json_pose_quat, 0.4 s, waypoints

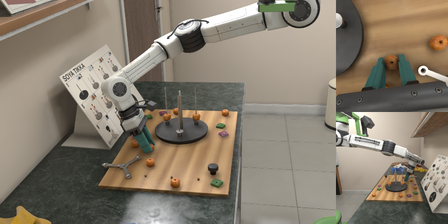R 810 214 849, -40 0 -92, -1 100 0, 30. Base. Camera 475 1347 1494, 20 -89 -41, -98 -20 -6
{"arm": {"position": [0.810, 0.214, 0.849], "rotation": [0.203, 0.006, -0.979, -0.001], "gripper": 0.030}, "base": [0.000, 0.000, 0.000]}

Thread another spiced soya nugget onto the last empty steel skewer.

{"arm": {"gripper": 0.024}}
